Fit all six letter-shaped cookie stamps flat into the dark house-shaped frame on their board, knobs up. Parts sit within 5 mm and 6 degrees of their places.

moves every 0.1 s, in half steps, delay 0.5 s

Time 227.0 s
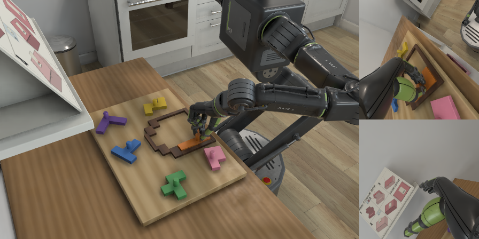C541 R474575489470494405404503529096t515488623i521606624m504606625r487607622l472604602e486572596 L518663424471594481543495410004t516463624i523448624m506439625r491465565l480461555e613621409

Lt500503500i500496500m500497500r500499499
Lt500505499i500494500m500495499
Lt499513500i500485501m500488500r500498500l500500502
Lt499511500i501486501m500492500r500497502l499500503
L500496503m500497501r500497501
Li500495500m500502500r500497502l499500503
Lr500498500l500500502
hold
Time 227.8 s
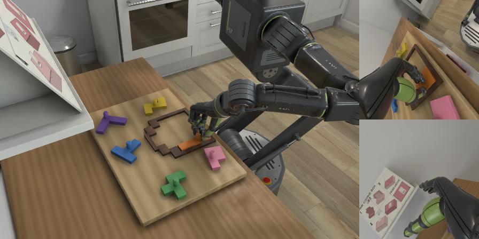C541 R474575489470494405404503529096t515488623i521606624m504606625r487607622l472604602e486572596 L518663424471594482542495410012t516467624i523444624m506435625r491465564l480461555e613621409

Lr499499500
L500494500
L500478500
L499460498
L492452486500500503500
L485454468499502506500
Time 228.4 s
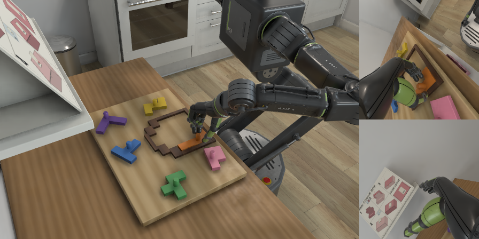C541 R474575489470494405404503529096t515488623i521606624m504606625r487607622l472604602e486572596 L518663424471594482542495410032t515477624i523430625m506430625r491461566l479461559e613621409

L478470443501504507500
L471490426501506507500
L467498417500506510500
L465500415500506510500
L469500420500506510500
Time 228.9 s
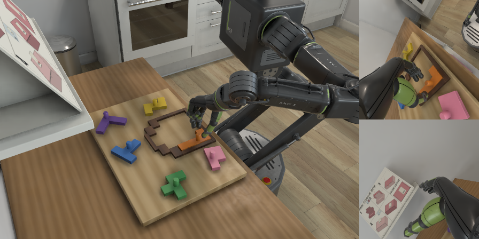C541 R474575489470494405404503529096t515488623i521606624m504606625r487607622l472604602e486572596 L517655421470594482542496409032t515477624i523430625m506430625r490460566l479461559e612619409

L471498426500506510500
L475498433499504508500
L477502442498504507500
L481510454499504506500
L487516464
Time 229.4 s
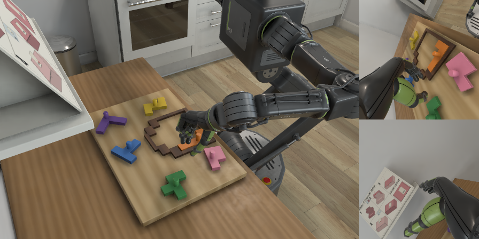C541 R474575489470494405404503529096t515488623i521606624m504606625r487607622l472604602e486572596 L508652400461591485537501407032t515477624i523430625m506430625r490460566l479461559e604613407

L493510482500500503500
L499502496
hold
hold
hold
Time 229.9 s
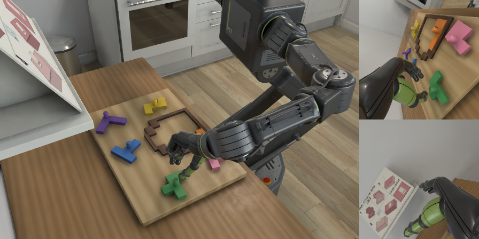C541 R474575489470494405404503529096t515488623i521606624m504606625r487607622l472604602e486572596 L502654383454588488533504406032t515477624i523430625m506430625r490460566l479461559e591609405

hold
L501514504t500496500i500504500m500505500
L501530507e500518497
L501534504m500505500e502522499
L502526503t500497500i500504500m500505500
L501512504t500497500i500504500m500505500
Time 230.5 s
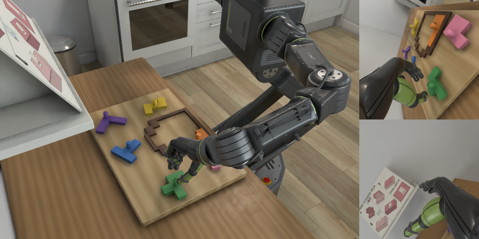C541 R474575489470494405404503529096t515488623i521606624m504606625r487607622l472604602e486572596 L501655382453588488533504406032t515477624i523430625m506430625r490460566l479461559e589609405

Lm500505500
Lt499497500i500504500m500505500
Lt499497500i500504500m500505500
Lt500497500i500504500m500505500
Lt500501500i500504500m500501499
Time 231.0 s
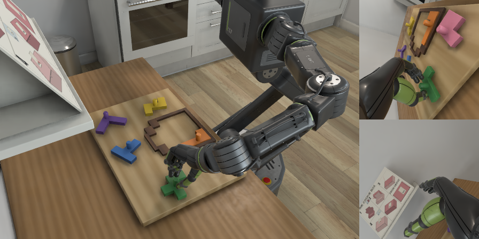C541 R474575489470494405404503529096t515488623i521606624m504606625r487607622l472604602e486572596 L501663382453588488533504406022t515473624i523434625m506436625r490460566l479461559e589612405

Li500504500m500500499
Li500504500
Li500504500
Li500505500
hold
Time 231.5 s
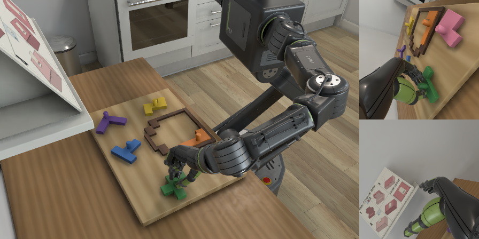C541 R474575489470494405404503529096t515488623i521606624m504606625r487607622l472604602e486572596 L501663382453588488533504406013t515469624i523441625m506443626r490460566l479461559e589612405

Lt501495499i500501499m500502499r500499499
Lt501493499r500502499l500500498
hold
Lm500502499
Lt500497499i499501500m499503499r500502499
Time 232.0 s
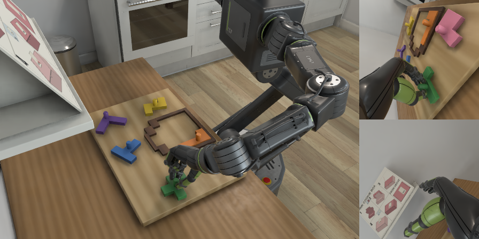C541 R474575489470494405404503529096t515488623i521606624m504606625r487607622l472604602e486572596 L501663382453588488533504406012t515471624i524446626m507442625r490460566l479461559e589612405

hold
Lr500502499
Lm500503499
Lt499497499
hold
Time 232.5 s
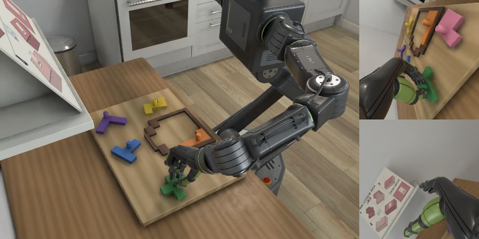C541 R474575489470494405404503529096t515488623i521606624m504606625r487607622l472604602e486572596 L501663382453588488533504406009t515468624i524446625m507442625r490462565l478461558e589612405

hold
hold
L501496502
hold
hold
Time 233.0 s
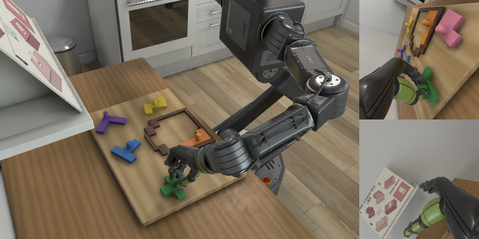C541 R474575489470494405404503529096t515488623i521606624m504606625r487607622l472604602e486572596 L501663382453588488533504406009t515469624i523447625m506443625r490464564l478461557e589612405

L501476502
L502456503500498500500
L499450506500492500500
L499454511500482500500
L497460522499474498500
L495470535497468500500
L492482547498462501500
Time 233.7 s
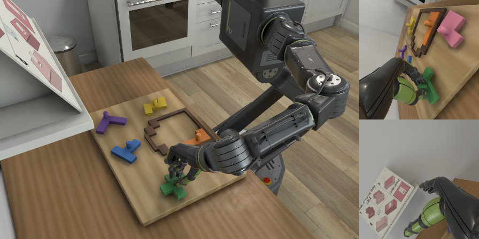C541 R474575489470494405404503529096t515488623i521606624m504606625r487607622l472604602e486572596 L501660382453588488533504406009t515469624i523447625m506443625r490464564l478461557e589612405

L488490556498456501500
L488494558500450500500
L487496561501446502500
L487496561500446503500
L487496561498446501500
